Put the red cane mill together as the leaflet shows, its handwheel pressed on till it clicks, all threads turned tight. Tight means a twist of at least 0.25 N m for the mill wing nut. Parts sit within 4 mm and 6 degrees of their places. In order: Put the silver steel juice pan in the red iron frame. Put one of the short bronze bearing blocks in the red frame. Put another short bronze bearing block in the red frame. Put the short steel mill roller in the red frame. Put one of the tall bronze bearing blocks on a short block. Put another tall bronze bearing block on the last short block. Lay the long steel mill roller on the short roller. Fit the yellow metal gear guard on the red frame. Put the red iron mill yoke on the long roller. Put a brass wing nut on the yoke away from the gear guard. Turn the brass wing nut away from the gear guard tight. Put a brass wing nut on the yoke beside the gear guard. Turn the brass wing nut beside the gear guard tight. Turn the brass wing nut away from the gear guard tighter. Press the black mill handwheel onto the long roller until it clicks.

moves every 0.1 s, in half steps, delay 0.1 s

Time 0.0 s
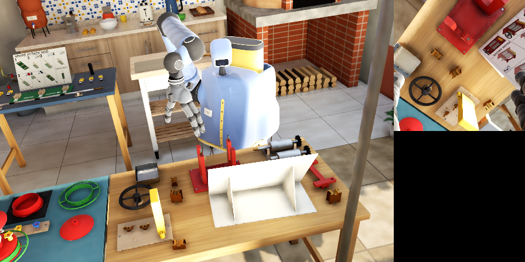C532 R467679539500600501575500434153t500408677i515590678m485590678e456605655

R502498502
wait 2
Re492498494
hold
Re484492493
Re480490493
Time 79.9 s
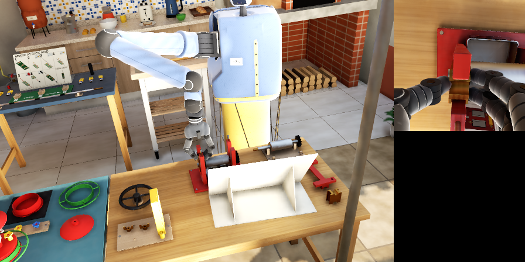C532 R480732556501600500598499518025t500476676i515523678m485523678e393606609

Rt500497500i500503500m500503500
Rt500497500i500504500m500504500
Rt500497500
Ri500504500m500504500
Rt500498500
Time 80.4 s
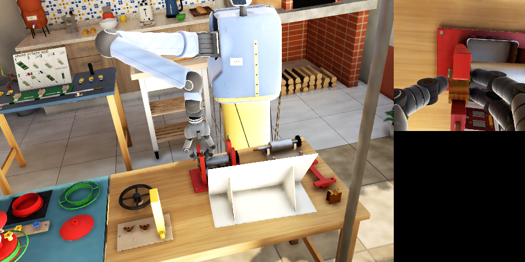C532 R480732556501600501598499518033t500472676i515527678m485527678e393606609

Rt500498500
Ri500501500
hold
Rt500499500m500501500
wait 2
R503476503
R503456503t500496500i500505500m500504500
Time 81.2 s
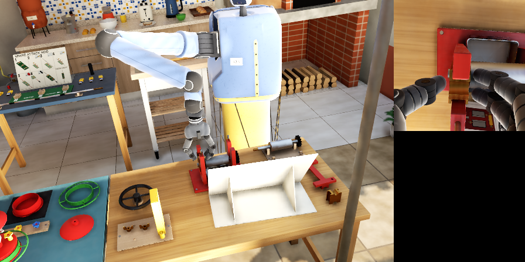C532 R480732556501600501598499518038t500469676i515529678m485530678e393605609

R511452502
R525458504500502500500i500504500
R553452505500508500500e532470482
R578440505501516502500e549458470
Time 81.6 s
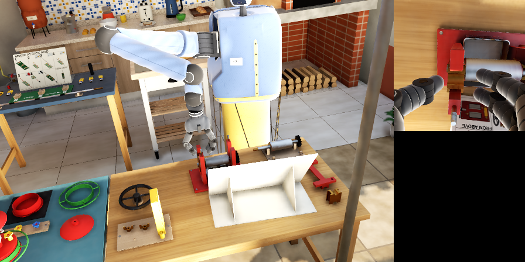C532 R483723557501600500599499517045t500466676i515533678m485533678e396600609

R595442505501520502500e560462460
R603452502500524500500e563470455
R604464502502526499500e568478451
R608472498502528499500e573484447
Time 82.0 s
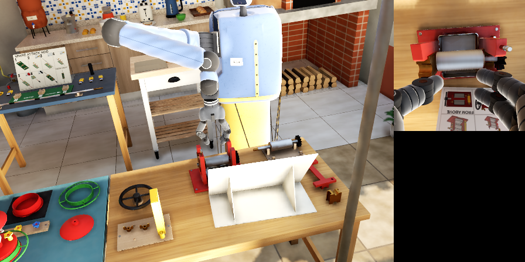C532 R503712557500600500600500501046t500466676i515534678m485533678e411592599

R609482496500530500500e576492446
R609488491499530498500e579496447
R611496491499530498500e583502447
R608500488499530498500e584508449
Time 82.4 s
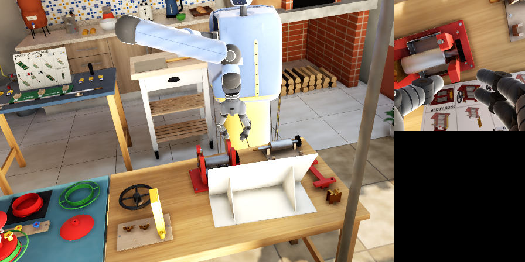C532 R525709555500600500598500479046t500466676i515534678m485533678e430589587

R609506483499530498500e588514448
R607510479500530500500e590518449
R607516477500530500500e591524451
R605518474499532498500e593526457
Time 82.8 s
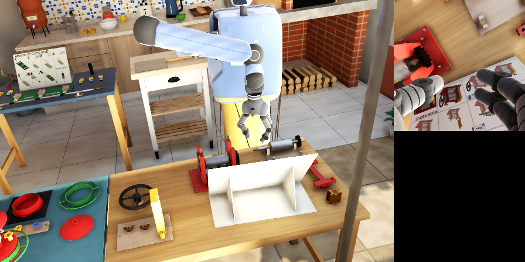C532 R548711552500600501591501458046t500466676i515534678m485533678e451592577

R602522471497532499500
R599524467497530499500e592528466
R597528462497530499500e602504477
R596530458497530499500e602504481
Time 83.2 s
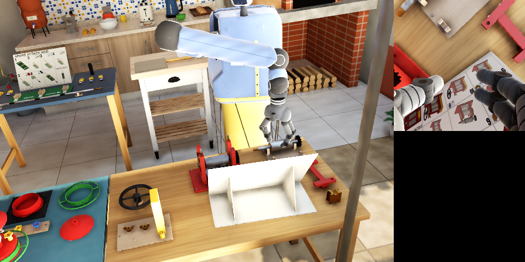C532 R570716545500600501578501438046t500466676i515534678m485533678e473595570

R594530454497530499500e595524480
R588534450499530498500e589544477
R584536443497528499500
R581538440497528499500
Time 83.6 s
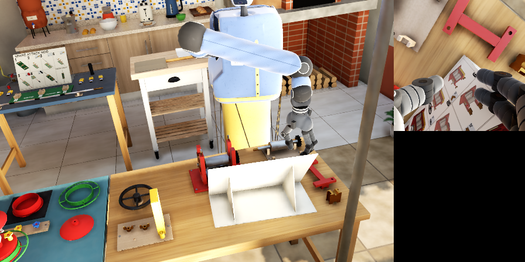C532 R589724534500600501563501422046t500466676i515534678m485533678e493602566

R577538437497530499500
R574538432497528499500
R569538425496528499500e596552496
R562538423496526499500
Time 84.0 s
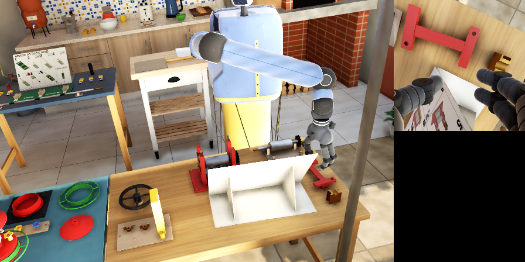C532 R605732520500600502545501411046t500466676i515534678m485533678e513613564

R549534428497522499500
R536530434497518499500
R519520457496512499500
R507510476496506501500
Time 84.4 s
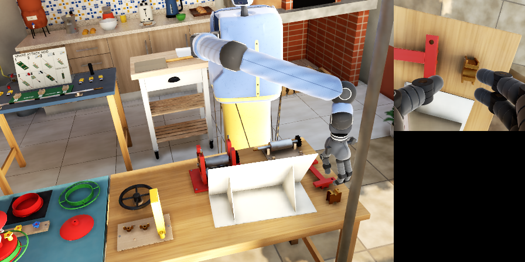C532 R616740506500600502530502405046t500466676i515534678m485533678e528623565

R499502492
hold
R498498501497500499500
R498498501
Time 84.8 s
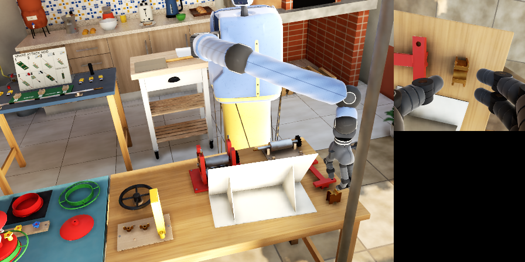C532 R616741504500600501529501404046t500466676i515534678m485533678e529624565

hold
hold
hold
R499496503
R497496503
